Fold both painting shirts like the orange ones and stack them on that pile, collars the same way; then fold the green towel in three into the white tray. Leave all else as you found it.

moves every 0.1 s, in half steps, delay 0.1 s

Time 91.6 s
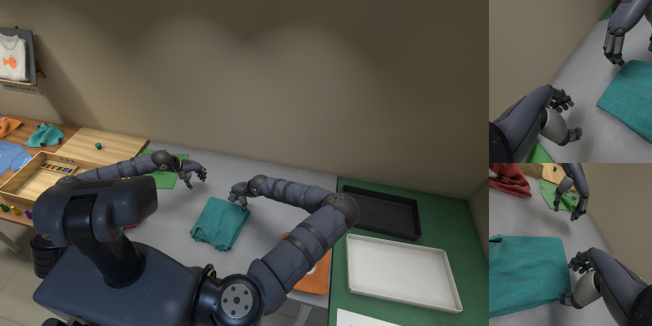C546 R490740415494599490449505586054t515513624i521582626m504583625r487583622l473583610e557656349 L445737441506600495428500431046t515483624i521423625m503422625r487422621l473420609e350690396

R507508505499524503500l500501499 L524514490496496500500
R506508506499524503500t500499500m500499500l500499500e502506499 L524514490496496500500
R505508504498524501500e497506504 L524514490496498500500
R505508504498522501500i500499500r500499500l500499500 L524514490496498500500
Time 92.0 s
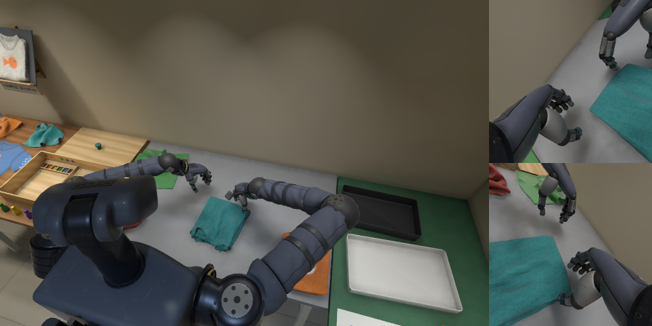C546 R492742416490599490466506594054t515512625i521581626m504581626r487582622l473584609e557657348 L451740439506599491430498429046t515483624i521423625m503422625r487422621l473420609e354692397

R505510504498520501500t500505500i499497500m500499500l500499500 L523514488496498500500
R505510504498520501500t500502500i500498500m500498500r500498500l500498500 L521512489497496499500
R505508504498520501500t500505500i500497500l500499500 L522512491498496501500
R503508505498518501500t500500499i500499500m500499500r500498500l500499500 L520512491496498502500
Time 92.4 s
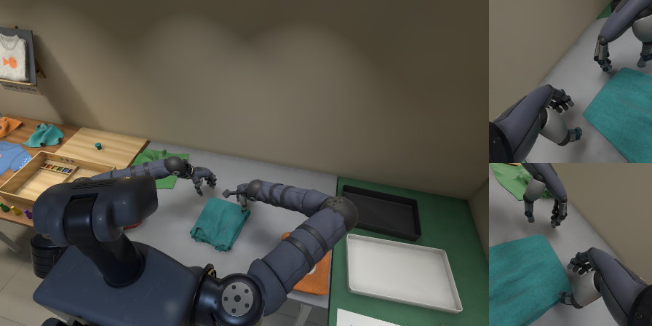C546 R493744417488599491481507598049t515515625i521579626m504580626r487581622l472582609e557660349 L456743437506599489431496427046t515483624i521423625m503422625r487422621l473420609e359694398

R503510505501518502500t500499500 L520512491496498500500
R504510503500518500500t500499500m500499500l500499500 L520510491
R503510501498516501500 L520510491497498499500
R502506504498514501500i500499500r500499500l500499500 L518510491
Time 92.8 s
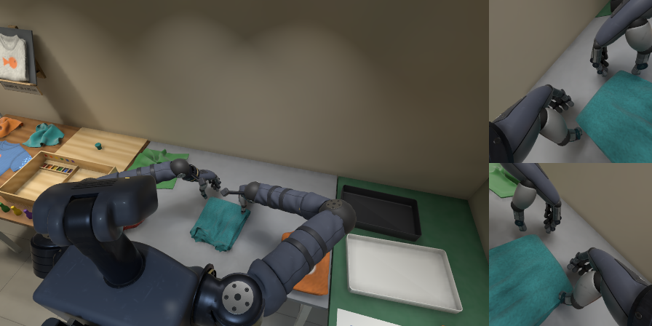C546 R493746418486599492495508600048t515515624i521578626m504579626r487579622l472581609e557663349 L460746435506599486432494427046t515483624i521423625m503422625r487422621l473420609e363696399

R502508504500514500500 L516510492498498501500
R500508504500514500500t500501500l500499500 L516510492496498502500
R501508502498512501500m500499500 L516508492
R501506502498510501500 L514508493497498499500
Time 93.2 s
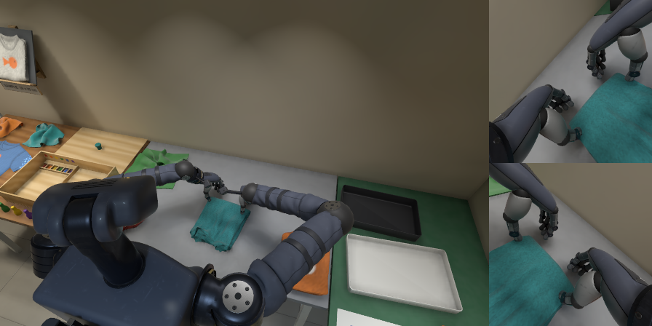C546 R493748419484598493506508599047t515516624i521577626m504578626r487578622l472580609e556666350 L464748433505599484433491426046t515483624i521423625m503422625r487422621l473420609e367698399

R500504500500506500500
R500502500
hold
hold
R500504500 L500504500
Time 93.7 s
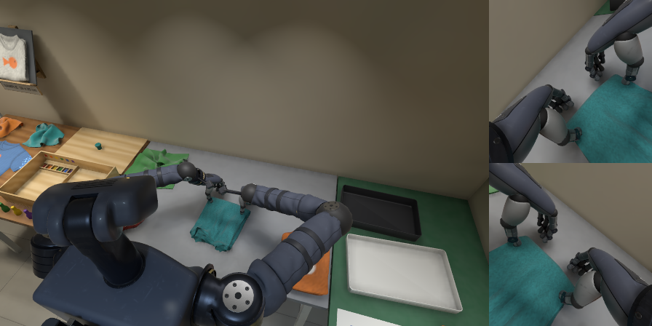C546 R494749419484598493509509599046t515516624i521577626m504577626r487578622l472580609e556667350 L465749432506598483434491425046t515483624i521423625m503422625r487422621l473420609e369698399

R499510503 L500510500e501498502
R499516503e496504505 L500516500
R499518503e496504505 L499518503
R498518501e494510506 L500520500
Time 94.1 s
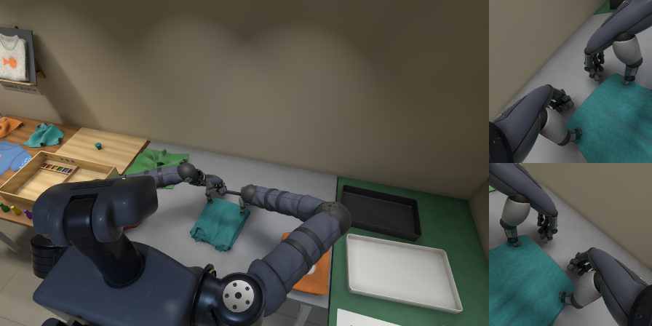C546 R494751420484598493509509599046t515516624i521577626m504577626r487578622l472580609e555668351 L465751432506598483434491425046t515483624i521423625m503422625r487422621l473420609e369698399

R498520501e498512501 L500518500
R501516502e498510501 L500516500
R501512502e498508501 L500514500
Re498504501
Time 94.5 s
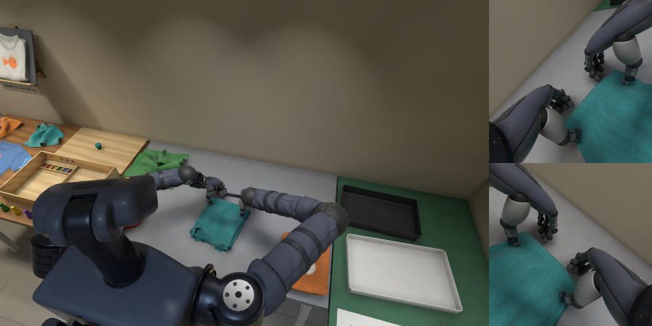C546 R493755420484598493509509599046t515516624i521577626m504577626r487578622l472580609e554670352 L465755433506598483434491425046t515483624i521423625m503422625r487422621l473420609e369700398

hold
hold
hold
Rt500504500i500495500m500496500r500495500l500496500 Lt500496500i500504500m501504500r500504500l500503500
Rt500505500m500495500l500495500 Lt500495500i500505500m501505500r500505500l500504500
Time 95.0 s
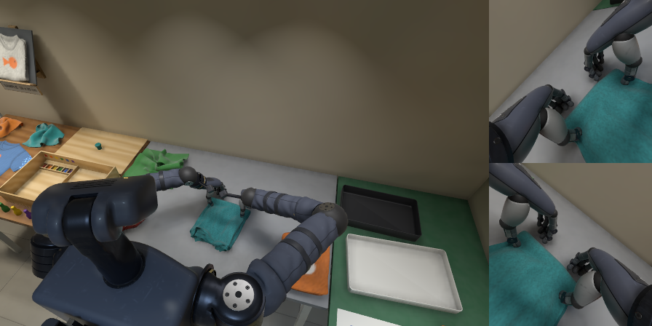C546 R493755420484598493509509599046t515516624i521577626m504577625r487578622l472580609e554670352 L465755433506598483434491426046t515483624i521423625m503422625r487422621l473420609e369700398

Rt500505500i500495500m500495500r500495500l500495500 Li500505500m500505500l500504500
Rt500501500i500499500m500499500r500496500l500496500 Lt500497500i500501500m500501500r500505500l500506500
Rt500507499i500496499m500498499r500493500l500493500 Lt500490498i500504499m500502499r500505500l500506500
Rt501516497i500492498m500496499 Lt500498500i500501500m500501500r500503500l500503500
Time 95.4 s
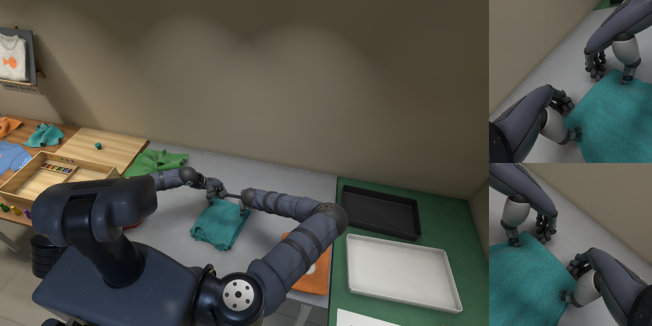C546 R493755420484598493509509599038t515519625i521572626m504572625r487572622l472574609e554670352 L465755432506598483434491426038t515481624i521428625m504427625r487427621l473425609e369700398

Rt501521496i500489498m500495499 Lt500491499i500505500m500503500r500504500l500503500
Rt501514497i500493499m500496499r500497500l500497500 Lt501486497i500507499m500505499l500503500
Rt501509497i500494499m500495499r500496500l500496500 Lt501482496i500510498m500506499r500503500l500504500
Rt501509497i500493499m500494499r500495500l500495500 Lt501483496i500510498m500506499r500504500l500504500
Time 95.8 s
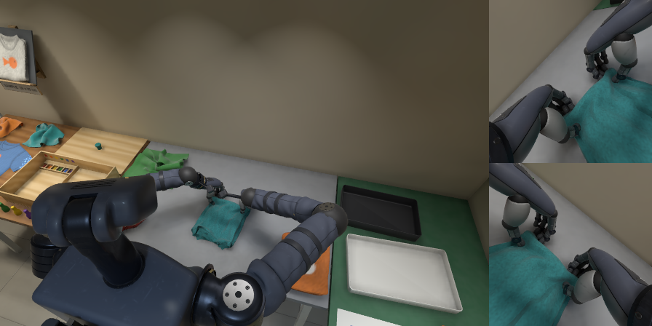C546 R493755420484598493509509599015t516535622i521562624m505568624r487566622l472568609e554670352 L465755432506598483434491426026t516473623i521432625m504430625r487433621l472430609e369700398

R500502500t500509498 Lt501488496i500508498m500506499r500504500l500504500
Rt500508498i499494499m500496500r500497500l500497500 Lt500491497i499506498m500505499r500505500l500504500
Rt500508498i499493498m500496500r500497500l500497500 Li499506499m500505500r500504500l500504500
Rt500509497i499492498m500496500r500496500l501497500 Lt500493498i500507499l500503500
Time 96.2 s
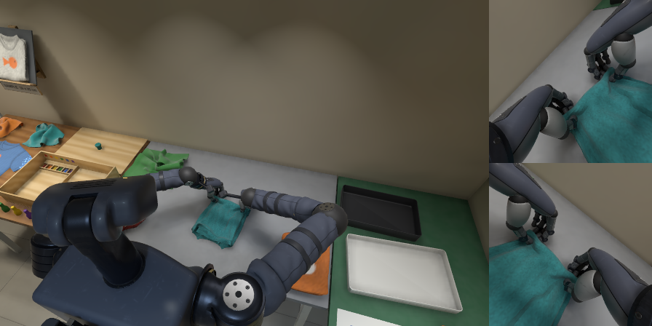C546 R493755420484598493509509599006t517540621i521560624m505562624r487561622l472563609e554670352 L465755433506598483434491425006t517460620i521440623m504437624r487437621l472435609e369700398

Ri500492498m500496499l501497500 Lt500492498m500504500r500503500l500503500
Rt501510496i500491497m500496499r500497499l500497500 Lt500491497i500508498m500504499r500503500l500503500
R500502500t501511496i500490497m500496499 Lt500490497i499509498m500504499r500503500l500503500
Rm500496499r500498500l500498500 Lt500489496m500504498r500503500l500503500
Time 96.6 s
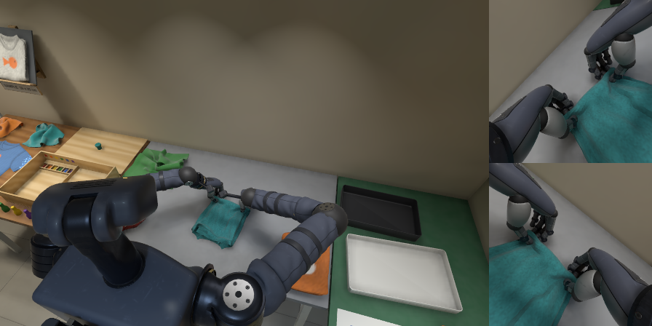C546 R493755420484598493509508599004t517540621i521559624m504560624r487557622l473559609e554670352 L465755433506598483434491425004t517460621i521440624m504440624r487441621l472440609e369700398

Li499510497m500504499
Rt500512496i499490497m500496499r500498500l500499500 Lt500488496m500505499r501502500l500502500
Rm500495499l500499500
Rt500513496i499489497r500498500l500499500 Lt500487495i500511496r500502500
Rt501513495m500495498l500498500 Lm501505498r500502500l500501500
R499494498t501514495i500488496m500495498r500498500 L499494498
R499486494t501515494m500494498r500498500l500498500 L498486496l500501500
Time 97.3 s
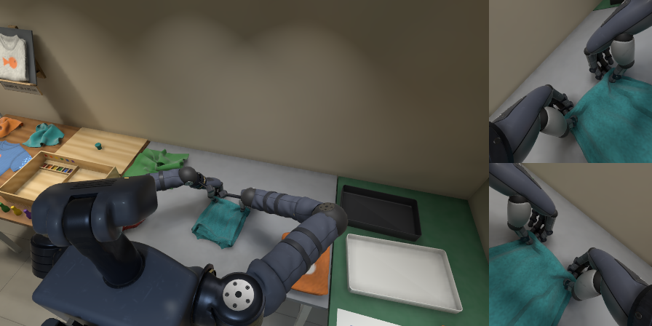C546 R493755420484598493509508599003t517540622i520558625m504558625r487554622l472556609e554670352 L465755433506598483434491425003t517459622i521441625m504442625r487445622l472443609e369700398

R499480494 L500480496i499512496
R497474495i499488495r500498500 L500474496t500487495
R497470495i499487496 L498470496
R500470496 L497468495t500486495m500505498r500501500l500501500
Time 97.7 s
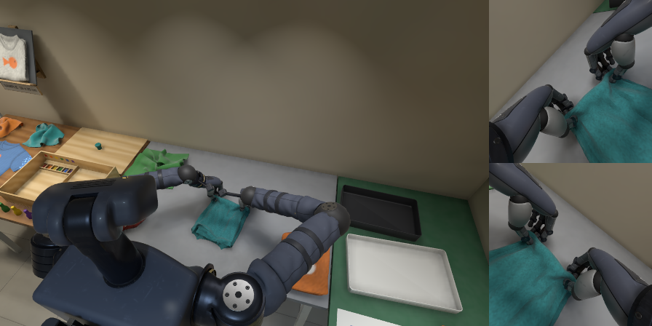C546 R493751419484598493509509599002t517540622i521558625m504557625r487553622l472554609e555668351 L465751432506598483434491425003t517460622i521441625m504442625r488446622l472444609e368699398

R500468496l500499500 L500468496
R500466496t500516494i499487495m501494498e506476494 L500466496i500512496
R500464496r500499499e504472498 L500464496m500506498r500502500
R500460496 L500460496t500485494i500513496
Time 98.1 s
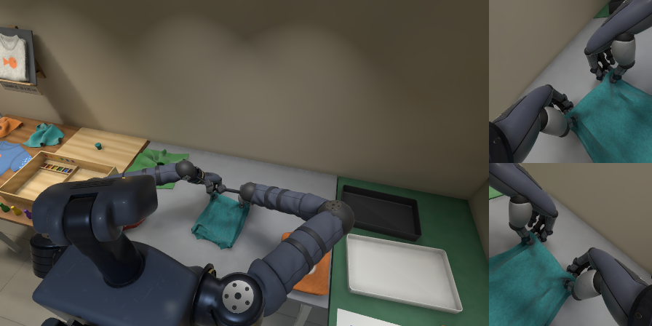C546 R493744418484598493509508599002t517539623i522557626m504557625r487552622l472553609e557664349 L465744431506598483434491425003t517459622i521441625m504442625r488446622l472445609e367696399

R501458497t500517493l500499500 L500458496l500501500
R499456498m500494497r500499500 L499456498
R500454500500498500500 L501454497500498500500t500484494m500506498l500501500
R503450501500496500500 L501452497502496499500i499513495
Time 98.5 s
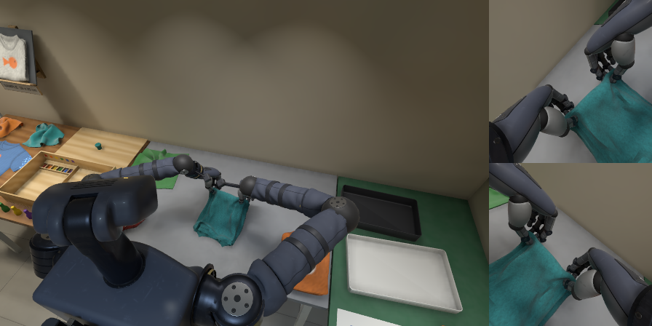C546 R493735418484598493509508599002t517540623i522557626m504556625r487551621l472552609e558658348 L465735430506598483434491425002t517460623i522442626m504443625r487448622l472446609e367693401

R504446503503494501500e505464488 L502446499504494500500r500502499l500501500
R506444503504490500500e506464486 L504442500504492500500t500483493i498514495m501507497
R508440507504490498500 L506440499504490498500
R510440511504490498500 L506440499504490498500r500501500e508468511
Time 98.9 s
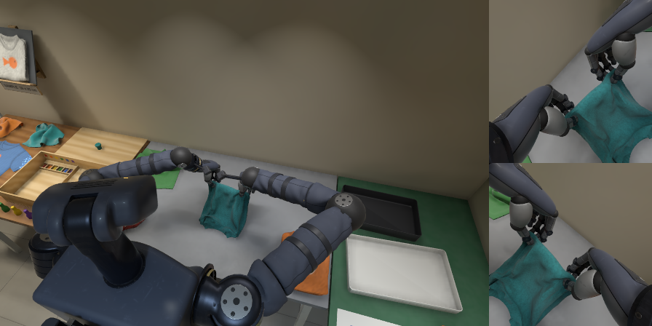C546 R494724418484599494504507600002t517540623i522557626m504556625r487551622l472552609e559652345 L465723430507599486437494422002t517460623i522442626m504443625r487448622l472447609e368688403

R513442511504490498500 L507440501504490498500l500501500
R514442513504490498500 L508444498502490499500r500501500
R514446513504490498500 L508448498503490501500
R512452514504488500500 L509452500504488500500
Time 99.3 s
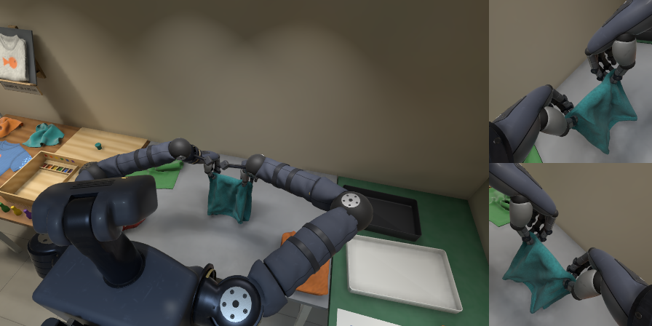C546 R496710421486599496497504600002t517540623i522557626m504556625r487550622l472552609e560646342 L467710430510599489444496417002t517460623i520442626m504444625r487449622l472448609e370682405

R514458518504484500500 L510458502506484499500
R514464518504482500500 L511462503506482499500
R515464519507480501500 L513464502504480500500
R517466523507480501500 L514468504504480500500
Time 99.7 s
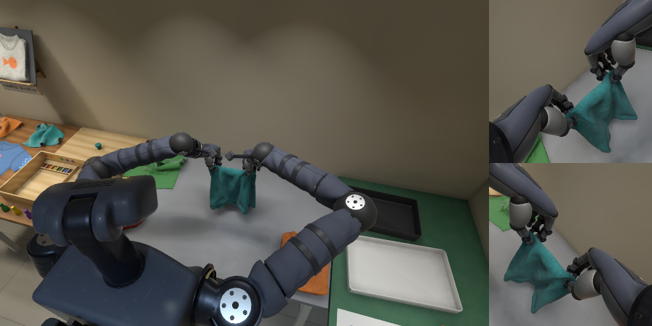C546 R499701424487599498486501599002t517540623i522557626m504556625r487550622l472552609e561644340 L469701430511599494454500411002t516460623i520442626m504444625r487449622l472448609e375677407

R516470526506482499500e498496501 L514470506507482501500
R516472526504482500500 L515472508507482501500
R514474527504482500500 L515472508504482500500
R517476527506482499500 L517476507504482500500
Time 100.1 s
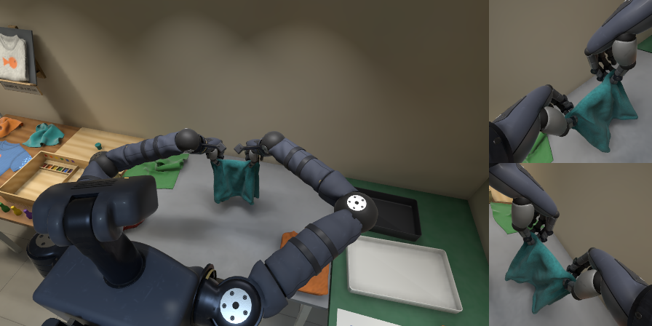C546 R503694430487599500471496596002t518540623i522557626m504556625r487550622l472552609e561644340 L472694432511599500467504406002t516460623i520442626m504444625r487449622l472448609e382673408

R517480527506484499500 L518478509504484500500
R517482527505484502500 L518482509504484500500
R514482527504484500500 L516484509504486500500
R514486527504486500500 L514486509504486500500e525478500
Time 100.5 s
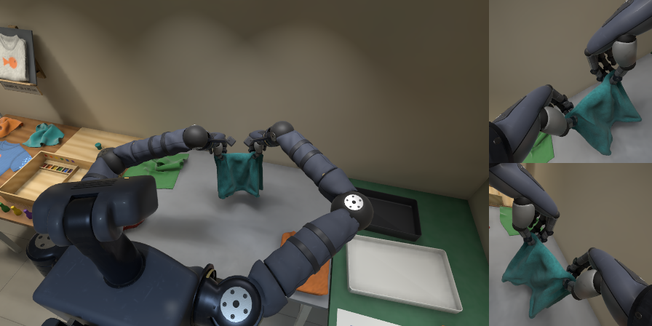C546 R506689436487599503459492591002t518540623i522557626m504556625r487550622l472552609e560647343 L476689434511599505480507402002t516460623i520442626m504444625r487449622l472448609e389670409

R513488525504488500500 L513488507504488500500e522482499
R512490523503490501500 L513488507504488500500
R511490521503490501500 L514492506503488501500
R512494519504490500500 L513494507503490501500
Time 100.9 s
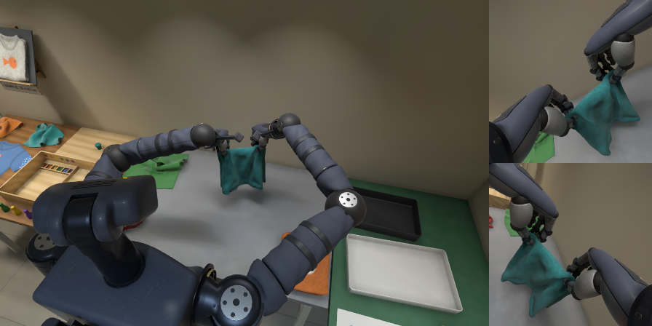C546 R509686442486599504450490586002t518540623i522557626m504556625r487550622l472552609e558649347 L479686436511599509489510401002t516460623i520442626m504444625r487449622l472448609e394666409

hold
R502498504
L497498499
hold
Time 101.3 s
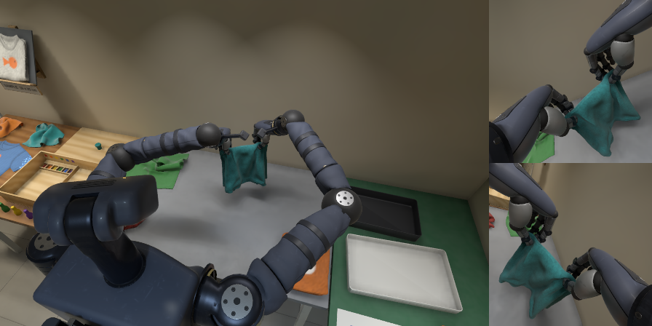C546 R511686445486599505447488584002t518540623i522557626m504556625r487550622l472552609e556650348 L481686437510599510494511401002t516460623i520442626m504444625r487449622l472448609e397665409

hold
hold
hold
R502498499
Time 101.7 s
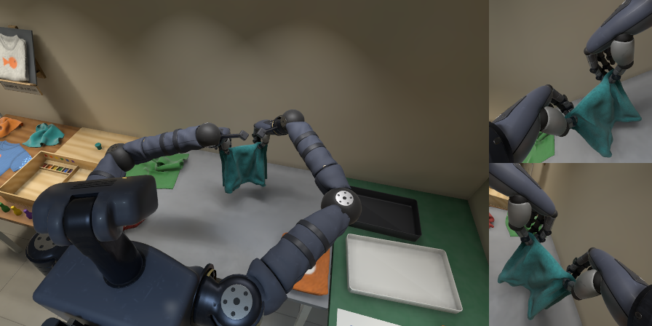C546 R511686445486599505447488584002t518540623i522557626m504556625r487550622l472552609e556650348 L481686437510599510494511401002t516460623i520442626m504444625r487449622l472448609e397665409

hold
R500498500
hold
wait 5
B500500497
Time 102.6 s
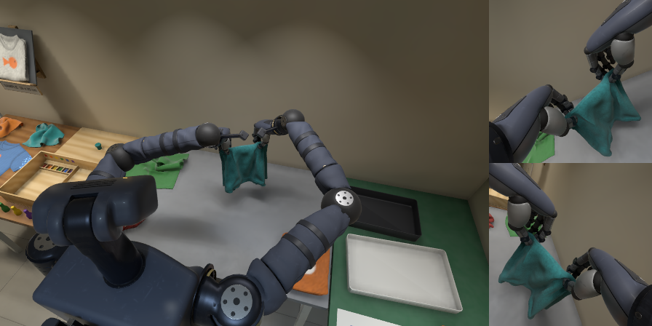C546 R511686445486599505447488584002t518540623i522557626m504556625r487550622l472552609e556650348 L481686437510599510494511401002t516460623i520442626m504444625r487449622l472448609e397665409

B498500488
B496500473
R504498495 L503498496 B495500458
R506498494500500500500 L506498494 B494500446
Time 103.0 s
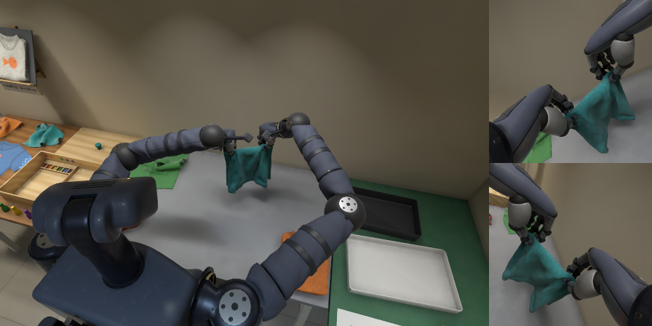C546 R518686440486599506451488586002t518540623i522557626m504556625r487550622l472552609e558650343 L487686434511599510488511401002t516460623i520442626m504444625r487449622l472448609e401665409

B492500437
R503500496 B491501430
L499498498 B490501427
B490501427
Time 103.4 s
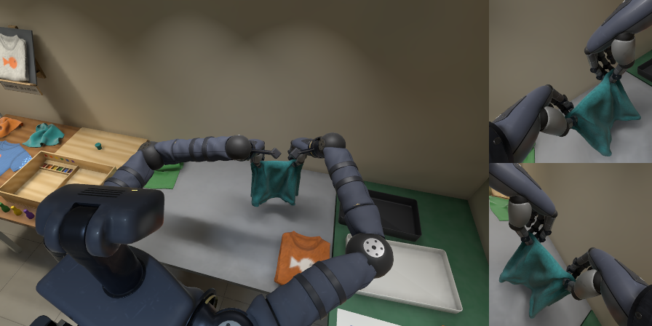C546 R544686417488599508469489594002t518540623i522557626m504556625r487550622l472552609e564650317 L513686418512599507469511405002t516460623i520442626m504444625r487449622l472448609e421665410

B491501430
B492500436
R499500503 L498500501 B492500447
B494500459
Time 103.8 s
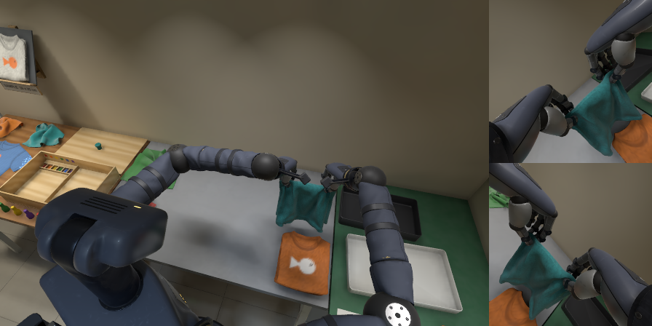C546 R565686389489599511488488599002t517540623i522557626m504556625r487550622l472552609e564650286 L535686395513599505451511413002t517460623i520442626m504444625r487449622l472448609e445665407

R495498503 L495498503 B496500472
R497498504 B498500487
R498500505 L497502506
R498500505
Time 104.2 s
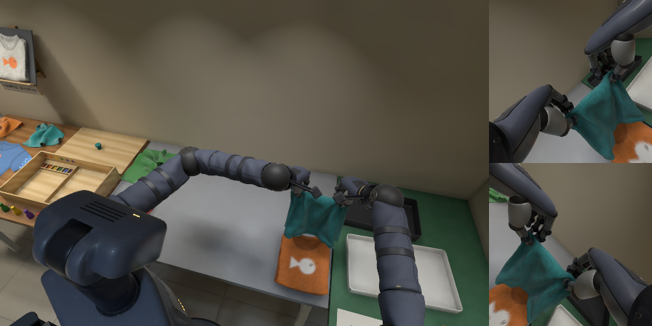C546 R571685378490599511496488599002t517540623i522557626m504556625r487550622l472552609e562650272 L541685387514599504445511417002t517460623i520442626m504444625r487449622l472448609e454665404

hold
L499498498
hold
hold
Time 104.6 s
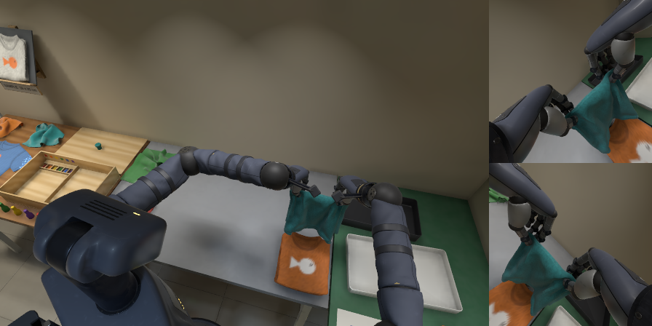C546 R570686379490599511495488599002t517540623i522557626m504556625r487550622l472552609e562650273 L541686387514599504445511417002t517460623i520442626m504444625r487449622l472448609e454665404

hold
hold
hold
hold
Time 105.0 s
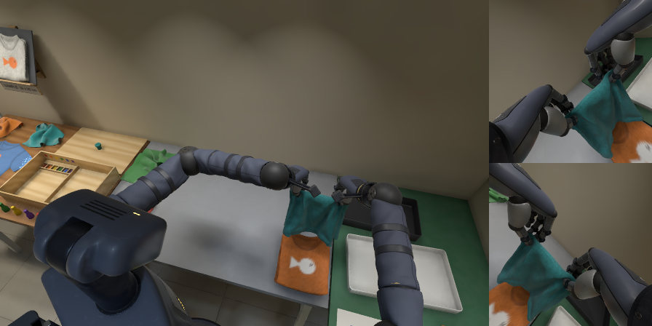C546 R570686379490599511495488599002t517540623i522557626m504556625r487550622l472552609e562650273 L541686388514599504445511417002t517460623i520442626m504444625r487449622l472448609e454665404

hold
hold
hold
hold
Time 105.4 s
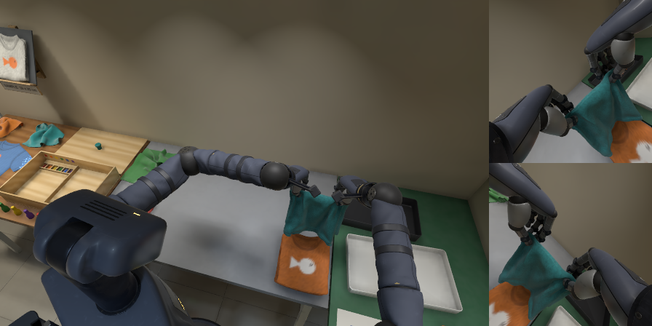C546 R570686379490599511495488599002t517540623i522557626m504556625r487550622l472552609e562650273 L541686388514599504445511417002t517460623i520442626m504444625r487449622l472448609e454665404

R501506506504500498500 L501506506504500498500
R505512513510500497500 L505512513510500497500
R507516521514500497500 L507516521512500498500
R510520524514500497500 L509520525516500496500
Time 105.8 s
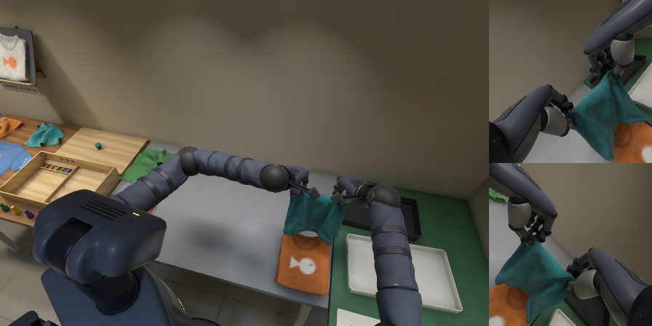C546 R571687382492598516495484599002t517540623i522557626m504556625r487550622l472552609e563651273 L541687390515598509445516418002t517460623i520442626m504444625r487449622l472448609e453666405

R511522526515500494500 L510522527517500493500
R510524528517500493500i498486495 L510522527517500493500
R508522528518500495500 L509522525516500496500
R509520525516500496500i499486495 L509522525516498496500
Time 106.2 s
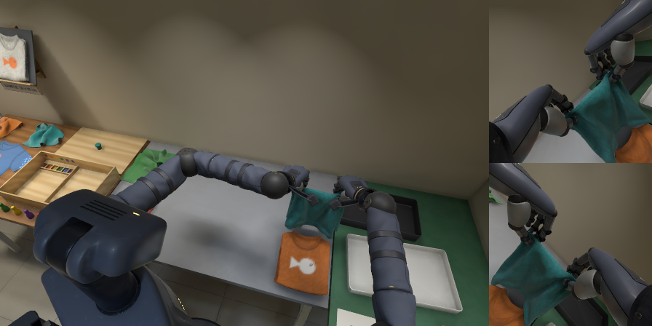C546 R573692388495596527494472596002t517540623i521557626m504556625r487550622l472552609e563657274 L544692396518596521446528420002t517460623i520442626m504444625r487449622l472448609e452668405

R509518520514500497500 L509518520513498495500
R507514517512500496500 L506514515512500496500
R502508508 L502508508
R499502503502500499500
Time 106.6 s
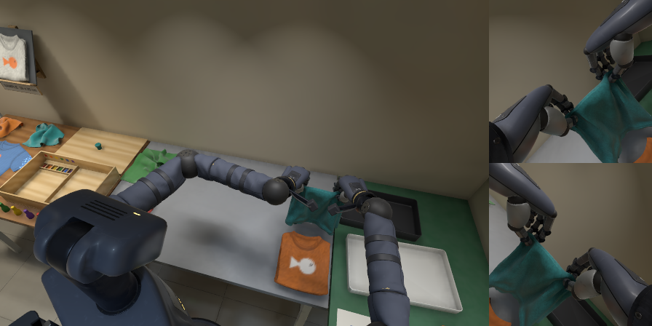C546 R575696393497593536493464593002t517540623i522557626m504556625r487550622l472552609e563663276 L545696400521593530447536423002t517460623i520442626m504444625r487449622l472448609e451670406

hold
hold
hold
hold
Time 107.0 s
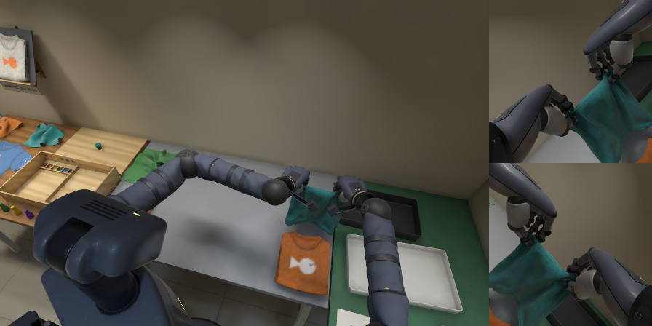C546 R575696393497593537493463593002t517540623i522557626m504556625r487550622l472552609e563663276 L545696401521593530447537423002t517460623i520442626m504444625r487449622l472448609e451670406

hold
R497498499
hold
hold
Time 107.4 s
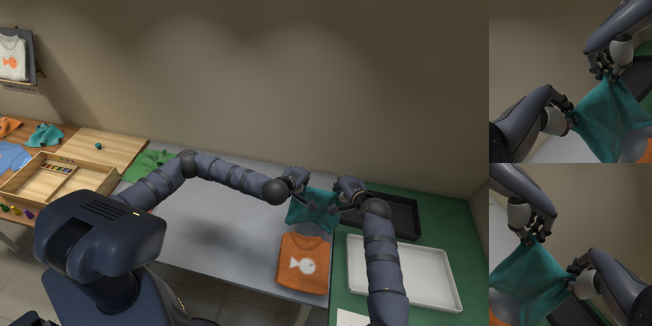C546 R575696393497593537493463593002t517540623i522557626m504556625r487550622l472552609e563663276 L545696401521593530447536423002t517460623i520442626m504444625r487449622l472448609e451670406

R500500500
hold
hold
hold
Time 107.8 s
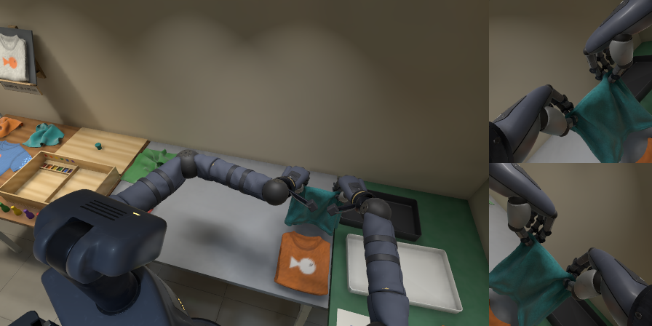C546 R575696393497593537493463593002t517540623i522557626m504556625r487550622l472552609e563663276 L545696401521593530447536423002t517460623i520442626m504444625r487449622l472448609e451670406

hold
hold
hold
R499508498 L500508500
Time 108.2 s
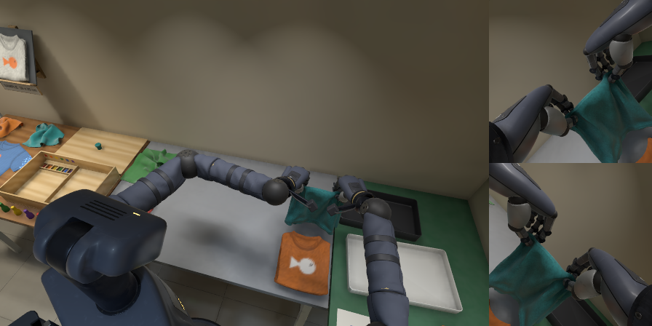C546 R575696393497593537493463593002t517540623i522557626m504556625r487550622l472552609e563663276 L545696401521593530447536423002t517460623i520442626m504444625r487449622l472448609e451670406

R499516498 L499516498
R500520496 L498520496
R499520494 L497520495
R498518492 L496518493e498502501
